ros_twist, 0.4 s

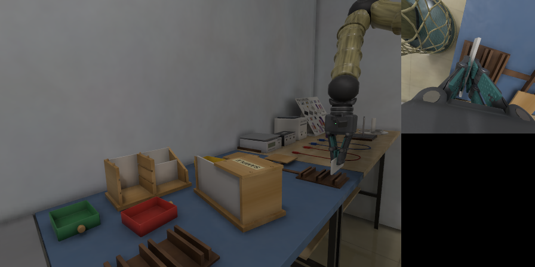R 439 -99 82, 0 9 -100, 100 -6 -1, 4. Base. Camera 274 712 306, 69 -70 -16, -72 -70 -5

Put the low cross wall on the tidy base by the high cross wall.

twist: {linear: {x: 0.163, y: 0.010, z: 0.055}, angular: {x: -0.01, y: 0.00, z: -0.20}}
gripper: {position: 0.000}
cmd_vel: {linear: {x: 0.000, y: 0.000}, angular: {z: 0.000}}
